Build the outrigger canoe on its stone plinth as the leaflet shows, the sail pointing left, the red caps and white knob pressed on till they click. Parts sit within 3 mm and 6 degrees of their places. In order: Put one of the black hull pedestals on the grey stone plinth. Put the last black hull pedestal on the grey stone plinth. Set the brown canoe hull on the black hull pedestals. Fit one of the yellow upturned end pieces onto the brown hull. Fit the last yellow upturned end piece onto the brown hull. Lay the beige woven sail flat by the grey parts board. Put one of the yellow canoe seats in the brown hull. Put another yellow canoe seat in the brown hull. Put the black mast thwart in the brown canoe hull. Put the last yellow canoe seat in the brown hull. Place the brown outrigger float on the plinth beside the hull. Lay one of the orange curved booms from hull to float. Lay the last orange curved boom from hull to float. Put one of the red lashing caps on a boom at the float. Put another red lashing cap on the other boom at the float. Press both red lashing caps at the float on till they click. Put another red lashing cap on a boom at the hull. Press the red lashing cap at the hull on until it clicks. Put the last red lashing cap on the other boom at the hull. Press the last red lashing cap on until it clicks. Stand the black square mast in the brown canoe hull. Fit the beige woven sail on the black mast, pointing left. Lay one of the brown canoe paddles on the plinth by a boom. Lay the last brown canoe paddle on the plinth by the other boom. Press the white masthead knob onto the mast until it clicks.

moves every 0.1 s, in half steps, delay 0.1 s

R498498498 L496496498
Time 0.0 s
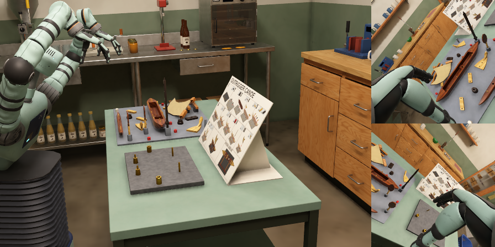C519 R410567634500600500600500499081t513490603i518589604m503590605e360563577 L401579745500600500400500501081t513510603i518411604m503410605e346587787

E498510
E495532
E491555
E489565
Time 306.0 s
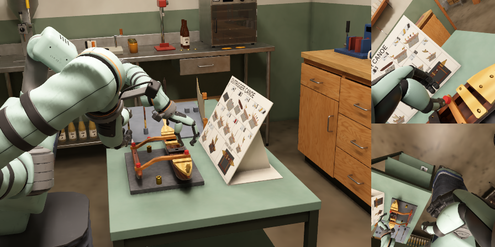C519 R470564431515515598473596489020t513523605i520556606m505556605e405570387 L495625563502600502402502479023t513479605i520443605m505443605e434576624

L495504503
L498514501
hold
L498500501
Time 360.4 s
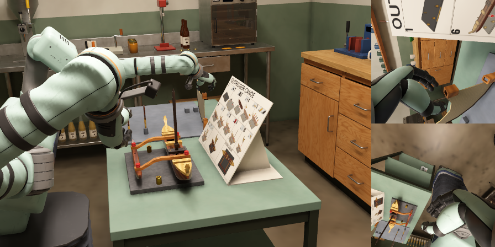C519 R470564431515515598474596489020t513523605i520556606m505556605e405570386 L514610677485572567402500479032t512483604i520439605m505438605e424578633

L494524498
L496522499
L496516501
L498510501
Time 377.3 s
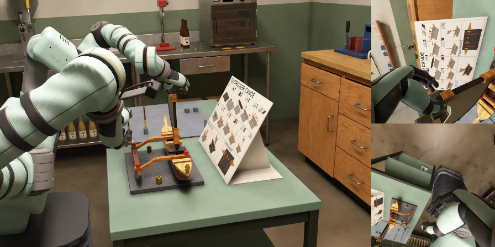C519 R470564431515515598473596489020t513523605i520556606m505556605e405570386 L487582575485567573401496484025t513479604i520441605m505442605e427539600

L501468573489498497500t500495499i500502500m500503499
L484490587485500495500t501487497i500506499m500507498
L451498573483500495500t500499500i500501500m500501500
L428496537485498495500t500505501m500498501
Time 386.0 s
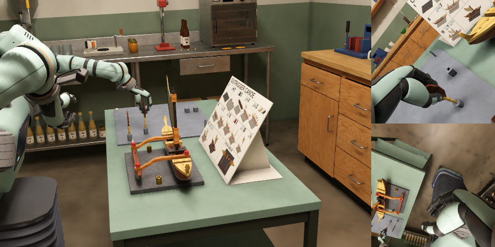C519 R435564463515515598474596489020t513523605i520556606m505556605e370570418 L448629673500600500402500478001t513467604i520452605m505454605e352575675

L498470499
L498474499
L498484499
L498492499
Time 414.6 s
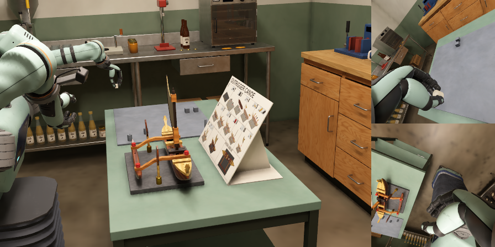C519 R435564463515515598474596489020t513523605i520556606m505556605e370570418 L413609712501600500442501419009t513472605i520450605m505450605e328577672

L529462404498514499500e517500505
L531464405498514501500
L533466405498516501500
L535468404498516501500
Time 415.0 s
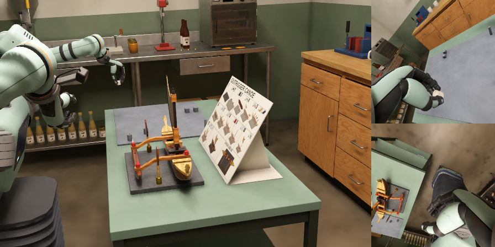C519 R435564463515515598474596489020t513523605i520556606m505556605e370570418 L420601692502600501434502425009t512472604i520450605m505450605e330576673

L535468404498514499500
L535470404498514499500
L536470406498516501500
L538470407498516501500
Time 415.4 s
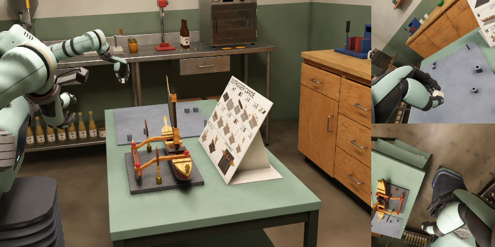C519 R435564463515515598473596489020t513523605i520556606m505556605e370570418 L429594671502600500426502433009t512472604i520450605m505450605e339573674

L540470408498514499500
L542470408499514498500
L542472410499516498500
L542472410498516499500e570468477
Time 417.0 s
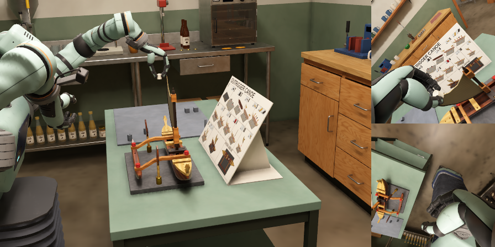C519 R435564462515515598473596489020t513523605i520556606m505556605e370569418 L475575593502600499404502471009t512472604i520450605m505450605e400553641

L549496433499514498500
L541500447499510498500
L523510471499506496500
L507520492
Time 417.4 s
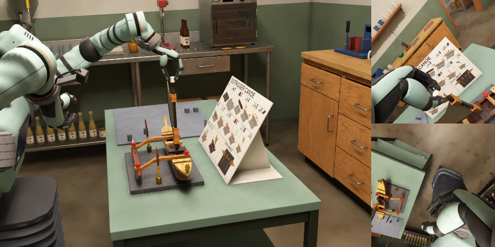C519 R435564462515515598473596489020t513523605i520556606m505556605e370569418 L485575579502600499402502480009t512472604i520450605m505450605e409555625

L499514504
hold
hold
hold
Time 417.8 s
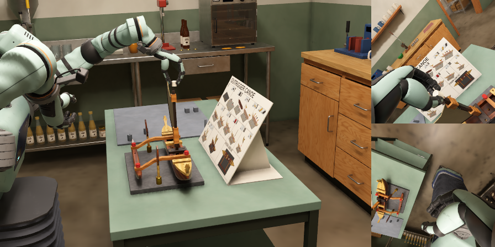C519 R435564462515515598474596489020t513523605i520556606m505556605e370570418 L486578579504600498402503480009t512472604i520450605m505450605e410557626

hold
L497498503
L494498505502500501500
L492498506504498501500
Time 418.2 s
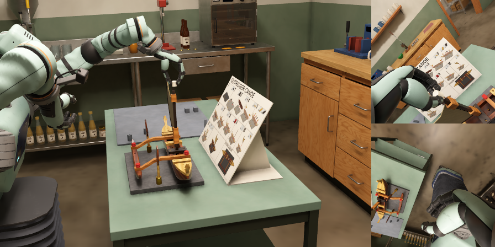C519 R435564462515515598473596489020t513523605i520556606m505556605e370570418 L486578579503600499402503480009t512472604i520450605m505450605e410557626

L490498505504496501500
L493500502
L496502501
L498504501
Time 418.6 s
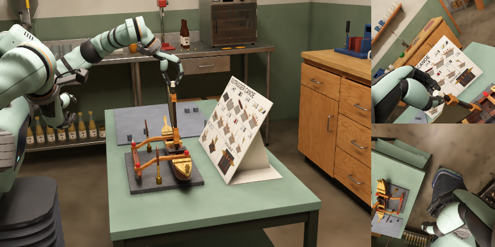C519 R435564462515515598474596489020t513523605i520556606m505556605e370569418 L485579579503600501402503478009t512472604i520450605m505450605e410556626

L498506501
L498506501
L496506501
L496504501
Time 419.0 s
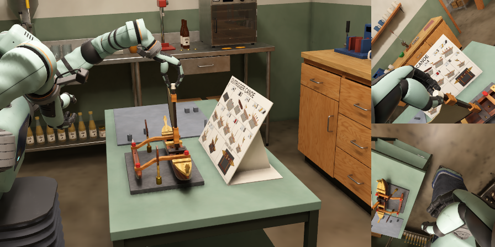C519 R435564462515515598473596489020t513523605i520556606m505556605e370570418 L485581579503600501402503478009t512472604i520450605m505450605e410557626

hold
hold
L498498501
hold
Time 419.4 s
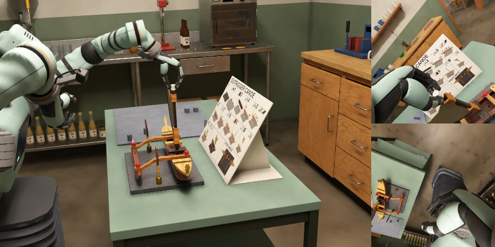C519 R435564462515515598474596489020t513523605i520556606m505556605e370569418 L485581579503600501402503478009t512472604i520450605m505450605e410557626

L497498503
L496500505
hold
hold
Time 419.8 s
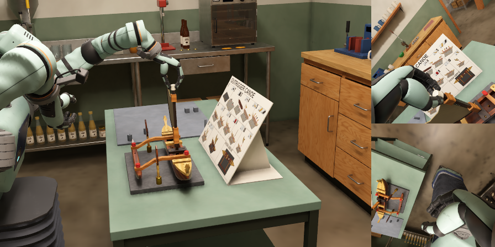C519 R435564462515515598474596489020t513523605i520556606m505556605e370569418 L485581579503600501402503478009t512472604i520450605m505450605e410557627

hold
Lt500491498i500503499m500505498
Lt501483494i499507498m500509496
Lt503475489i498511495m500513493
L497500503t503474489i498511496m499514493
L498504501m499514493
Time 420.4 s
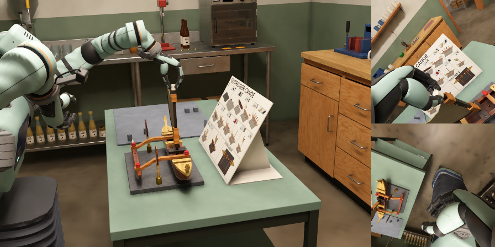C519 R435564462515515598474596489020t513523605i520556606m505556605e370569418 L485581579503600501402503478007t513470604i520452604m505450605e410557627

L498506501
L498510501t502476489
L498514501
L499516502
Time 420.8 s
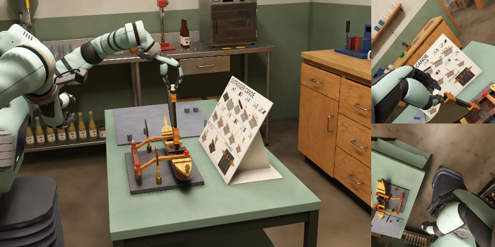C519 R435564462515515598474596489020t513523605i520556606m505556605e370569418 L484582579503600501402503478007t513470604i520451605m507450605e410558627

L501518502
hold
Lt503474488i497511496m498513495
hold
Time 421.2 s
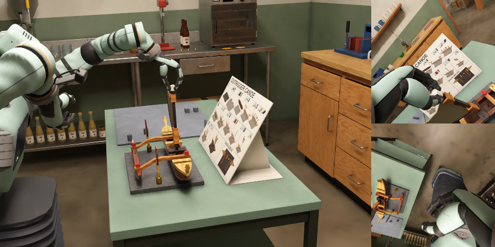C519 R435564462515515598474596489020t513523605i520556606m505556605e370569418 L485583579503600501402504478007t513470604i520452605m507450604e410558627

hold
hold
L499508502
L499502504t502481492i499508497m498511495
Lt501493498i500503499m499504499
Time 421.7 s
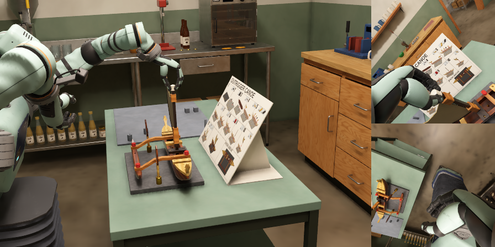C519 R435564462515515598474596489020t513523605i520556606m505556605e370570418 L485583579503600501402503478007t513470604i519452605m506449605e411558627

Lt500501500i500499500m501500500
Lt500501500m501499500
Lt500501500i499498500m501498500
Lt500501500i500498500m500498500
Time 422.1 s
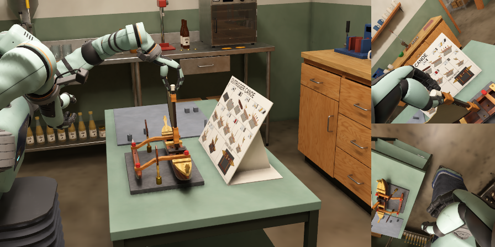C519 R435564462515515598473596489020t513523605i520556606m505556605e370570418 L485583579503600501402503479011t513472605i520450605m507448606e410558627

Lt500506500i500494500m500494500
Lt500509499i500492500m499493499
Lt500507500i500494500m499496500
Lt500503500
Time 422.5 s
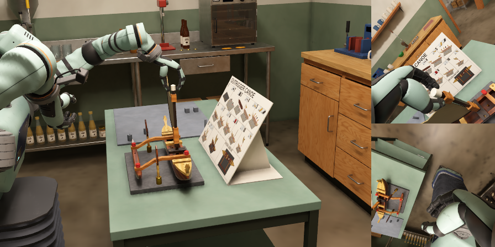C519 R435564462515515598474596489020t513523605i520556606m505556605e370570418 L485584579503600501402503478023t513478604i519443605m506442605e410558628

L498496501
L498486501
L497474503
L496462505
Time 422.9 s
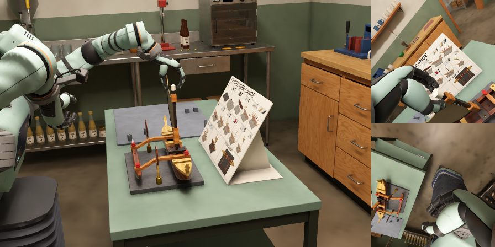C519 R435564462515515598473596489020t513523605i520556606m505556605e370570418 L485582579503600501402503479026t513480604i519442605m506441606e410558627

L495458503
L497472503
hold
hold
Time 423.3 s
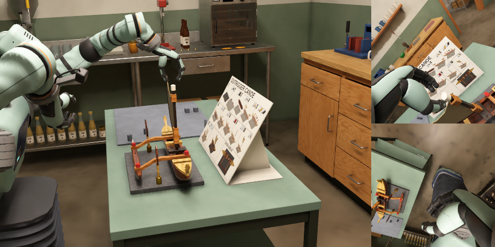C519 R435564462515515598474596489020t513523605i520556606m505556605e370569418 L485575580503600501402503478026t513480604i519442605m506441606e410555625

hold
L479488506t500502500i501498500m500498499
L459480513
L435482520m500498500
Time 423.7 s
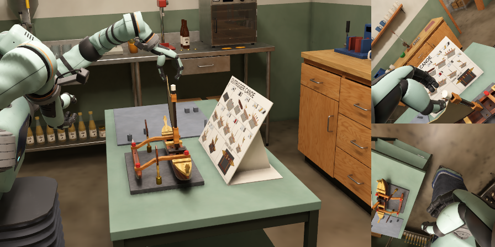C519 R435564462515515598473596489020t513523605i520556606m505556605e370570418 L481574581503600501402503478028t513481604i520440605m506440605e407554628

L419488528i500499500
L409490531
L408490529
L410490529501500502500
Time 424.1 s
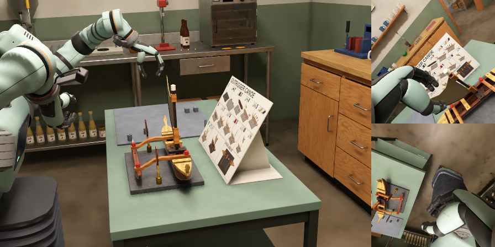C519 R435564462515515598474596489020t513523605i520556606m505556605e370570418 L462572587504600501402504478030t513482604i520439605m506439605e396550641

L408490529
L408492529
L407492531
L407494531
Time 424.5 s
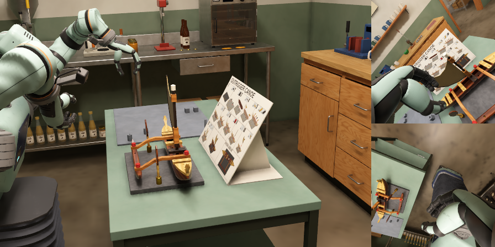C519 R435564462515515598473596489020t513523605i520556606m505556605e370570418 L445571592504600501402504479030t513482604i520439605m506439605e386547648

L409496531
L409496531
L410496529
L419496526
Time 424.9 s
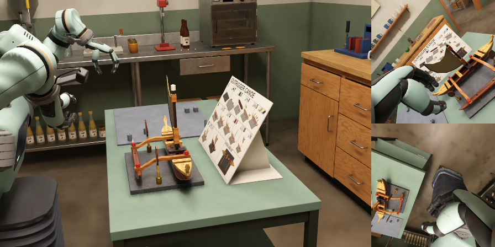C519 R435564462515515598473596489020t513523605i520556606m505556605e370569418 L426570598504600501402504479030t513482604i520439605m506439605e372547657

L431498521
L449498516
L467496511
L484496506
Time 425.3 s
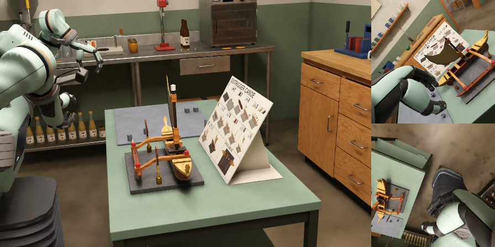C519 R435564462515515598474596489020t513523605i520556606m505556605e370569418 L412570602504600501402504479030t513482604i520439605m506439605e360550662

L493498502
hold
hold
hold
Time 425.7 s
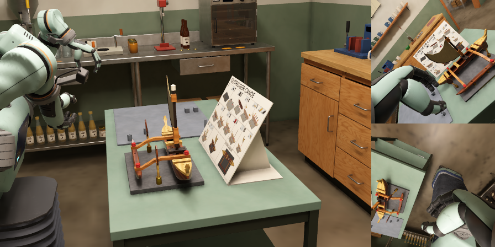C519 R435564462515515598473596489020t513523605i520556606m505556605e370569418 L411570602503600501402503479030t513482604i520439605m506439605e359550663

hold
hold
hold
hold
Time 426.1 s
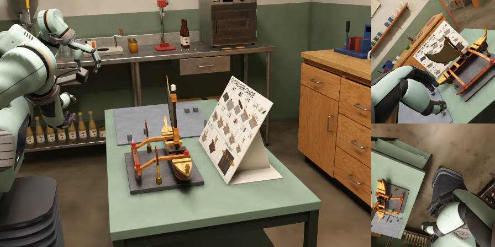C519 R435564462515515598474596489020t513523605i520556606m505556605e370569418 L411570602503600501402503479030t513482604i520439605m506439605e359550662

done
